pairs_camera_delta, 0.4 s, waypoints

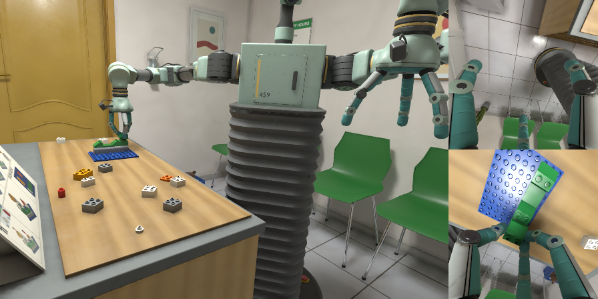R -420 -65 1083, -3 98 21, -57 -19 80, 19, tips 0 -37 147, 7 5 145, -5 6 144. L 316 -50 488, -5 97 24, -97 -10 20, 142, tips 0 82 147, 71 -41 147, -71 -41 147. Base. Camera 298, 6 -97 -23

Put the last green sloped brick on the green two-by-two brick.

R: position x=-1 y=+6 z=+1 rotation rx=-0.2 ry=+0.3 rz=-0.4 grip=-15 thumb thumb_x=+0 thumb_y=+14 thumb_z=-3 index index_x=-8 index_y=-7 index_z=-6 middle middle_x=+9 middle_y=-7 middle_z=-6 | L: position x=+0 y=+0 z=+0 | base forward=+0 left=+0 turn_left=+0.0
